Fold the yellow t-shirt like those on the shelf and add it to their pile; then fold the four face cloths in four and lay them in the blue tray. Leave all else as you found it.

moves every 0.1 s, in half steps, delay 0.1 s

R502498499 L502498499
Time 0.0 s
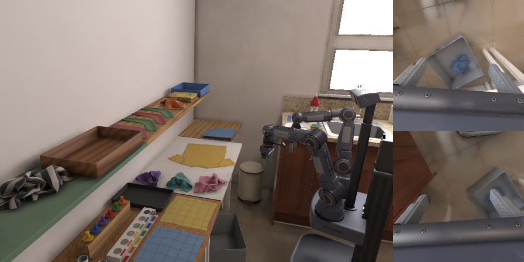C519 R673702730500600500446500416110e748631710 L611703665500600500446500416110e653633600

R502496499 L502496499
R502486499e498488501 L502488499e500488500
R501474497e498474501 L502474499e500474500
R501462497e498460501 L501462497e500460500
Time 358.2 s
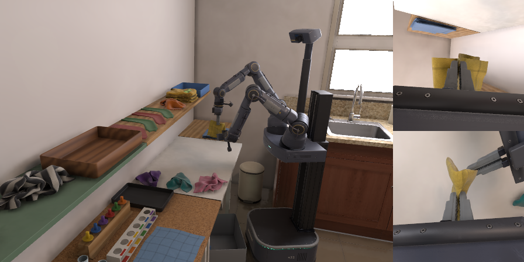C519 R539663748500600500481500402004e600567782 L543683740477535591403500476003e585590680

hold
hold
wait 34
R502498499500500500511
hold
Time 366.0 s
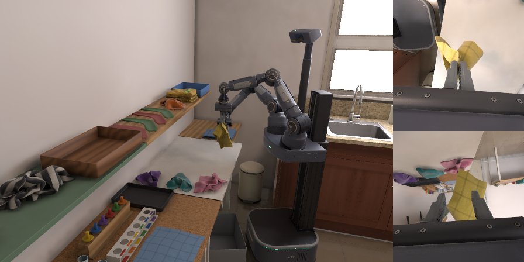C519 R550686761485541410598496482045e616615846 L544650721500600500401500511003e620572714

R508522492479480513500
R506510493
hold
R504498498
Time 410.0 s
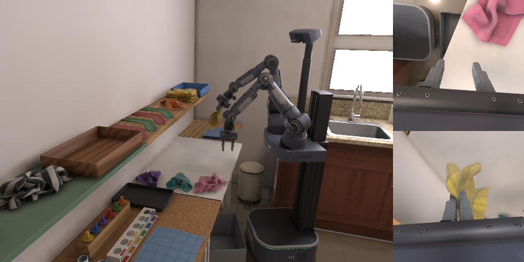C519 R537646787446583516558550436004e632552768 L551688688500600500400500494049e607577707

R502408556520486517500
R500408556521488519500
R500408556521488519500e554496518
R502406556521488519500e550498511
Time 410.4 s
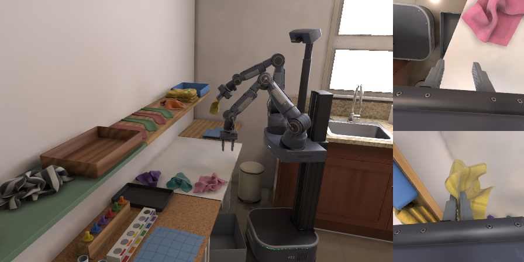C519 R537625800433571522556567451004e645551775 L551688688500600500400500494049e607577707

R502404556523488518500e548500515
R502404556523488518500e545502518
R503404558521488519500e540504518
R503404558520488517500e532502508
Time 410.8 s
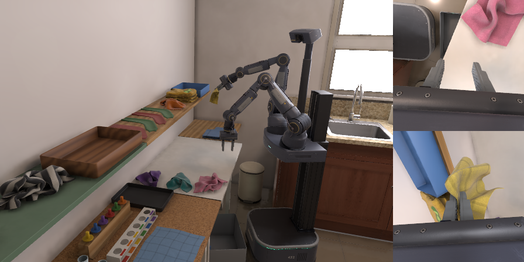C519 R537606812423559525550580467004e655551778 L551688688500600500400500494049e607577707

R504404555520488517500e525502502
R504404555523488518500e520502502
R503406553523488518500e518504506
R502410551520488517500e511502511
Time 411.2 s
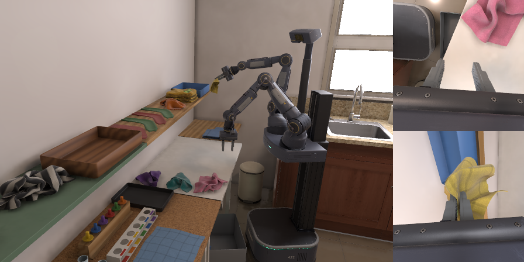C519 R537587823414545526542589484004e659551779 L551688688500600500400500494049e607577707

R503442533514492512500
R503476512
hold
hold
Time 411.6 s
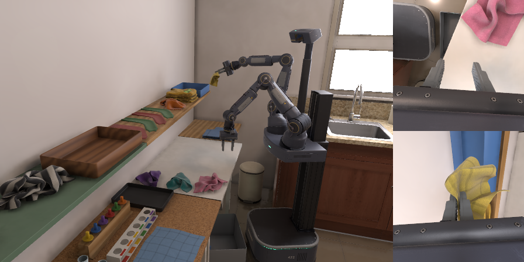C519 R537582826412541525539591489004e660552781 L551688688500600500400500494049e607577707

hold
R504498498
hold
hold
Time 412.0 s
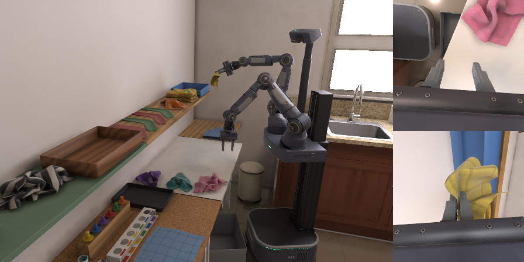C519 R537582826412541525539591489004e660552781 L551688688500600500400500494049e607577707

hold
hold
hold
hold
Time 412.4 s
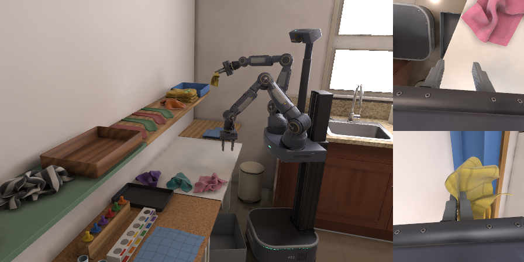C519 R537582826412541525539591489004e660552781 L551688688500600500400500494049e607577707

hold
hold
hold
hold
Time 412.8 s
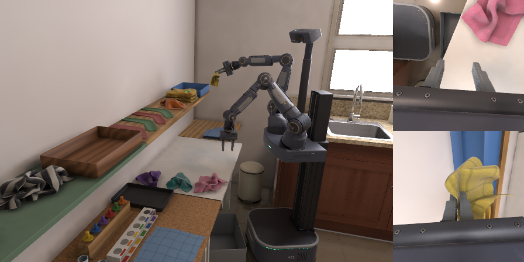C519 R537582826412541525539591489004e660552781 L551688688500600500400500494049e607577707

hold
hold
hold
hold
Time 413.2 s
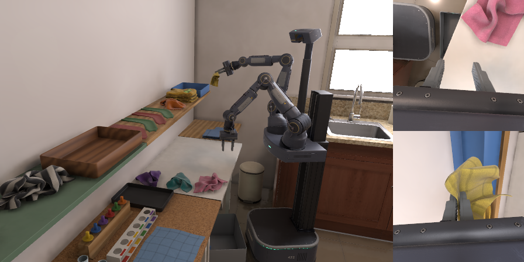C519 R537582826412541525539591489004e660552781 L551688688500600500400500494049e607577707

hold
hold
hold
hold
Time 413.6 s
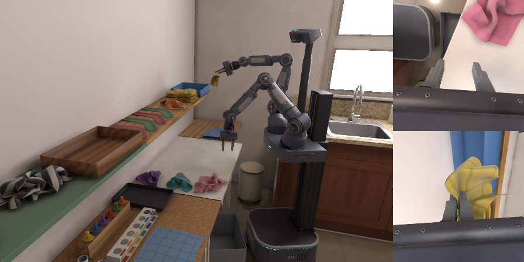C519 R537582826412541525539591489004e660552781 L551688688500600500400500494049e607577707

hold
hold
R497496499
R466498508501500502500e468500516
R435498517502500504500e442502538
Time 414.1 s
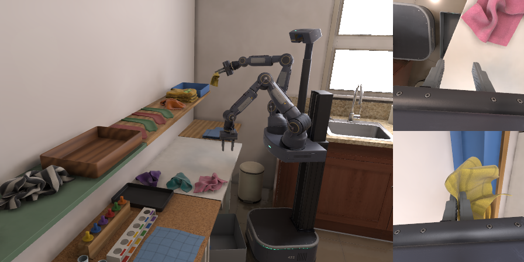C519 R536582826412541525539591489004e658552782 L551688688500600500400500494049e607577707

R432500520
R452498514500500504500
R465496509e476512551
R466498508e480518570
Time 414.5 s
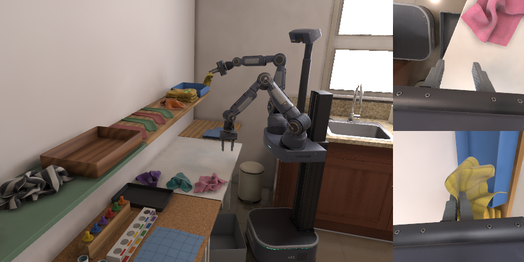C519 R523582830412539526537592489004e649553792 L551688688500600500400500494049e607577707

R465496509502500504500e482530590
R460494513e476538597
R455494513502500504500e466544588
R453498511502500504500e454542572
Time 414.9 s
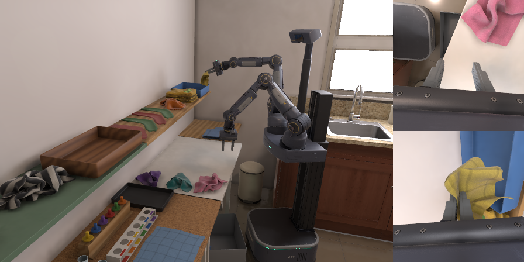C519 R513582833411537525536593489004e644560810 L551688688500600500400500494049e607577707

R444498515e442546564
R426496521502500506500e421562571
R411506525502500506500e405576569
R407520527502500506500e399582554
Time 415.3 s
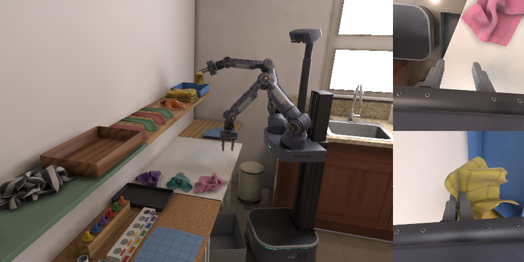C519 R498582837410535526533594490004e629572824 L551688688500600500400500494049e607577707

R418522522502500506500e409570532
R439518515e431554516
R455508511e443550514
R456508508502500504500e436578523
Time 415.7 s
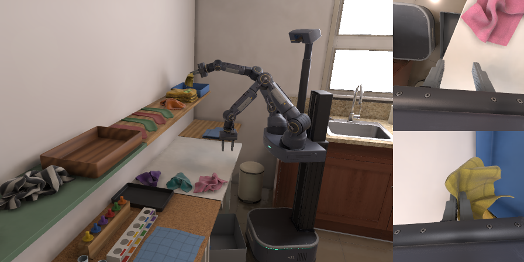C519 R484587841409533526531595491004e614585829 L551688688500600500400500494049e607577707

R467508510e445580524
Re470552515
R501496502
hold
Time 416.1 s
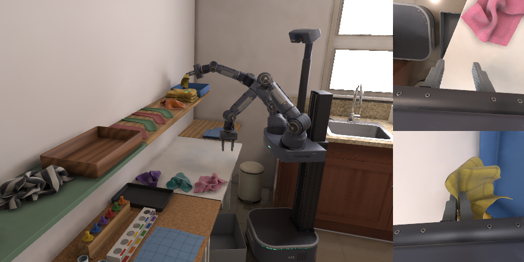C519 R479588843409532526530595491004e607595832 L551688688500600500400500494049e607577707

R503498497501502502500
hold
R503496497
hold
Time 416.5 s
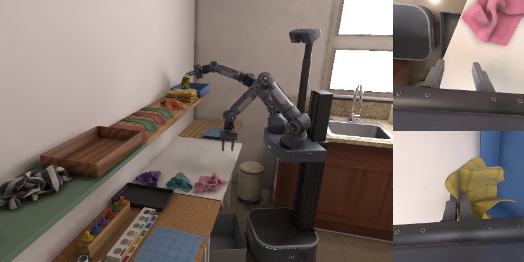C519 R479588843409531527530595491004e607595832 L551688688500600500400500494049e607577707

hold
hold
hold
hold
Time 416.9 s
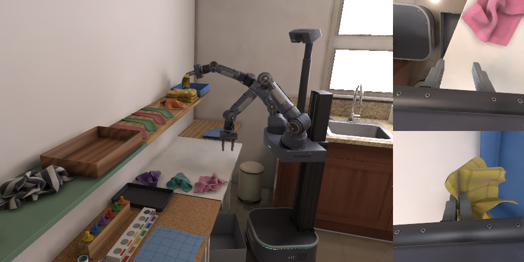C519 R479588843409531527530595491004e607595832 L551688688500600500400500494049e607577707

hold
hold
hold
hold
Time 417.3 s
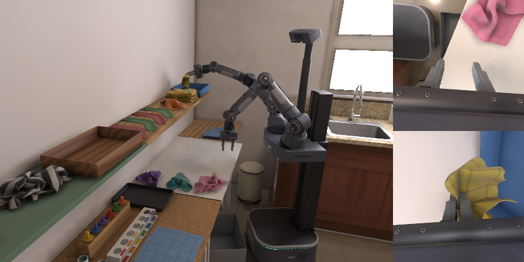C519 R479588843409531527530595491004e607595832 L551688688500600500400500494049e607577707

hold
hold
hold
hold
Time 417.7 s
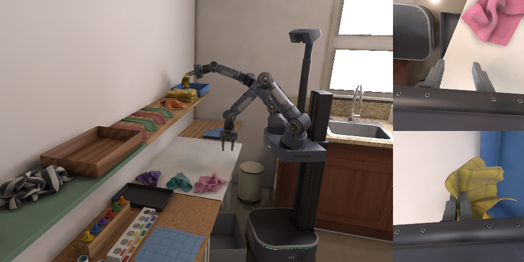C519 R479588843409531527530595491004e607595832 L551688688500600500400500494049e607577707

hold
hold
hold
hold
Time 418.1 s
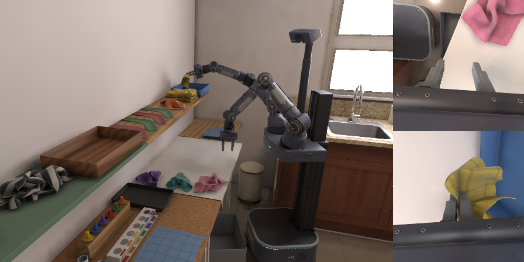C519 R479588843409531527530595491004e607595832 L551688688500600500400500494049e607577707

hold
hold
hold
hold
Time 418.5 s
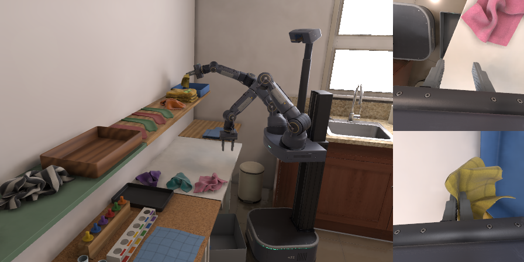C519 R479588843409531527530595491004e607595832 L551688688500600500400500494049e607577707

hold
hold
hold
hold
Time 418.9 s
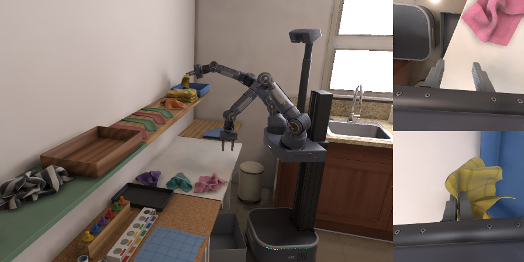C519 R479588843409531527530595491004e607595832 L551688688500600500400500494049e607577707

R507498501 B500500501
R511498511 B500500504
R518496521500502500500 B500500508
R523496529500506500500 B500500512
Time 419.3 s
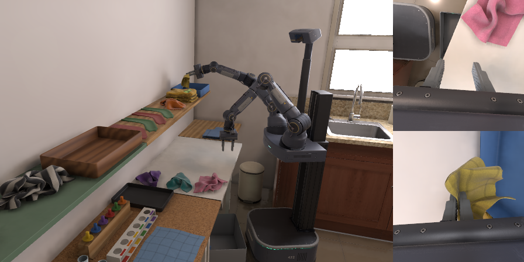C519 R479588843409531526530595491004e607595832 L552688687500600500400500493049e607577706

R530498535500506500500 B500500515
R534498544500508500500 B500500517
R539496551500508500500 B500500520
R541496554500508500500 B500500522
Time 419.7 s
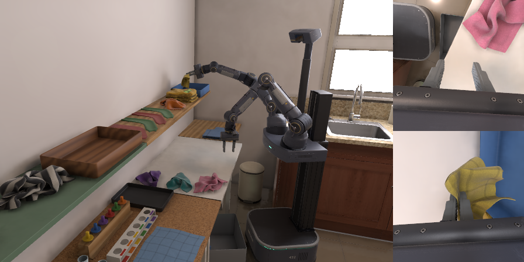C519 R479588844409531527530595491004e608594832 L553688682500600500401500489049e608577704

R544498557500510500500 B500500523
R545498559500510500500 B500500523
R546496561500510500500 B500500523
R541498556500508500500 B500500523
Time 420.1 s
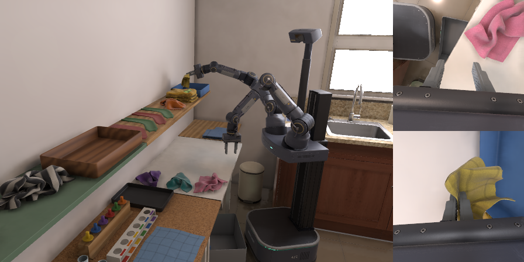C519 R480588844409531527530595491004e608592832 L556688675500600500402500482049e609577700

R541498554500508500500 B500500522
R538496549500508500500 B500500520
R533496542500508500500 B500500517
R528498534500506500500 B500500514
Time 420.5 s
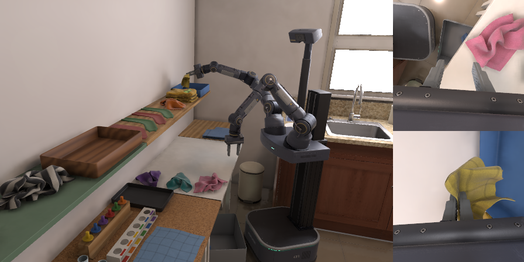C519 R480588844409531527530595491004e609591831 L559688668500600500403500476049e610577696

R520498526500504500500 B500500511
R516496517501504502500 B500500507
R509496507
hold
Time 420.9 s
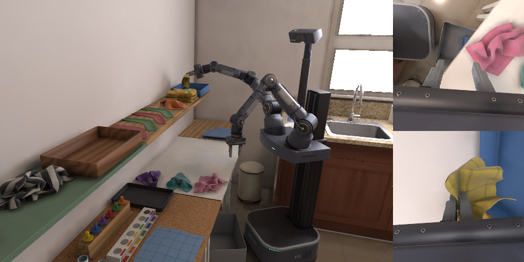C519 R479588843409531527529595491004e609590831 L561688665500600500404500474049e611577695

hold
R504498498
hold
hold
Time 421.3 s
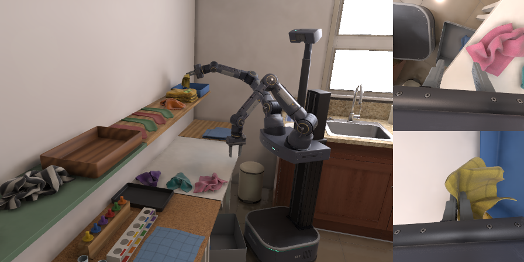C519 R480588844409531527529595491004e609591831 L561688665500600500404500474049e611577695

hold
hold
hold
hold
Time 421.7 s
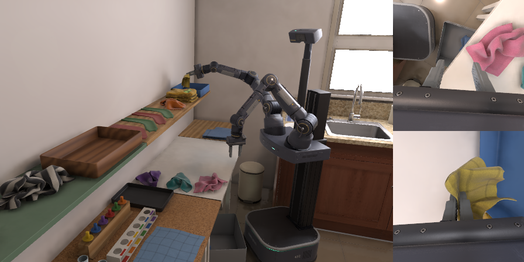C519 R480588844409531527529595491004e609591831 L561688665500600500404500474049e611577695

hold
hold
hold
R501500497
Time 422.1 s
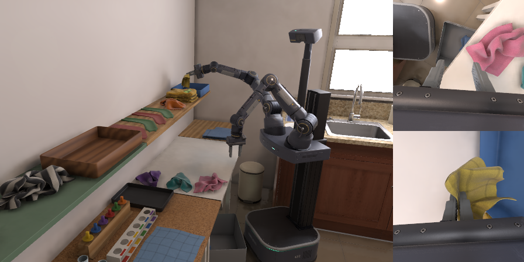C519 R480588844409531527529595491004e609591831 L561688665500600500404500474049e611577695

R482520494499500498500
R463542490499500494500
R451556488499498492500
R458552488499498492500
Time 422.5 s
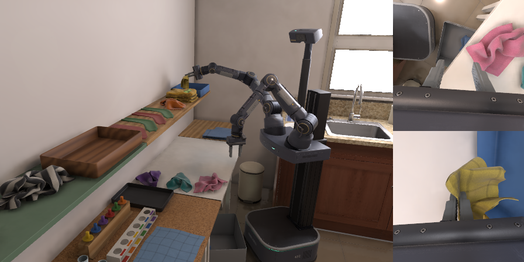C519 R473596842410534526533594491004e602595830 L560688665500600500404500474049e611577695

R489544489496500486500
R522534491494500481500
R543524495493500479500
R546524496494500476500
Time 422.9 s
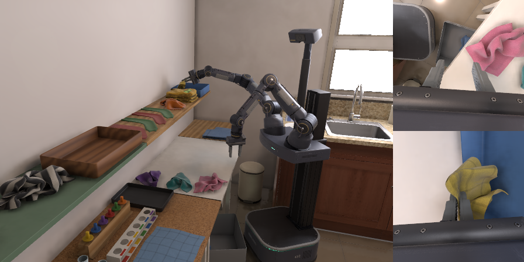C519 R473603841414544525542590488004e601596830 L561688665500600500404500474049e611577695

R544528496493500473500
R543528495491500469495
R548526495490500467500
R547524493490500467500
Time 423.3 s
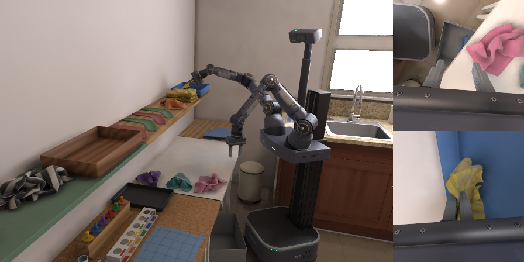C519 R483610840426563522561577482004e602594830 L561688665500600500404500474049e611577695

R541524493492500471500
R533522495493500475500
R527522497492500477500
R527520497493500479500
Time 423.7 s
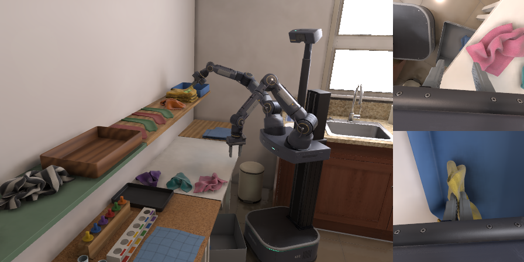C519 R489614840437576518573565479003e600594828 L561688665500600500404500474049e611577695

R527520497494500481500
R526518495497500482500
R524518496495500483500
R522516495496500484500
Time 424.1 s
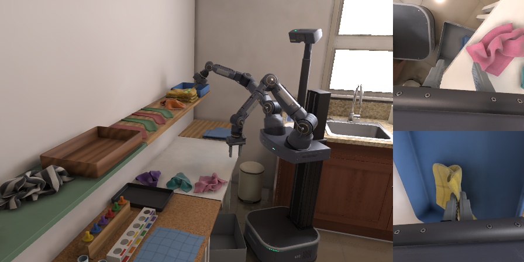C519 R494619839449585514582553476003e598594827 L561688665500600500404500474049e611577695

R516510497498500490500
hold
hold
hold
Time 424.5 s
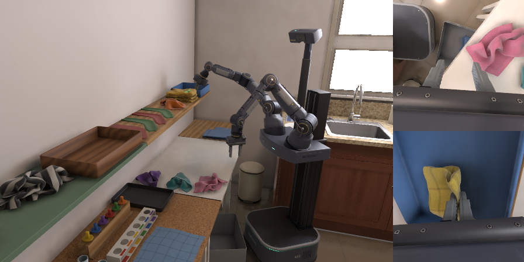C519 R496621839453587514584549476003e598594827 L561688665500600500404500474049e611577695

hold
hold
R503498497
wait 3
R496484506502500510500
R487470516505500522500
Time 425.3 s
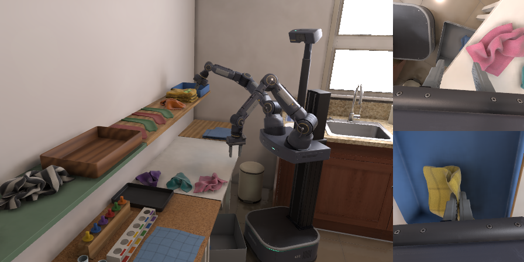C519 R495620839451586514583551476003e598594827 L561688665500600500404500474049e611577695

R483464522507500527500
R483464522507500527500
R483464520507500527500
R483466522508500525500
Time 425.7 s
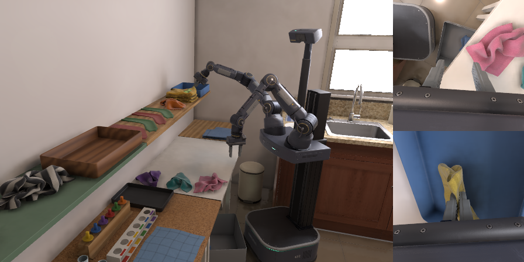C519 R491613844436575518572566479003e603594830 L561688665500600500404500474049e611577695

R491474530507500521500
R499482538504500516500
R504488546503500512500
R504488546502500510500
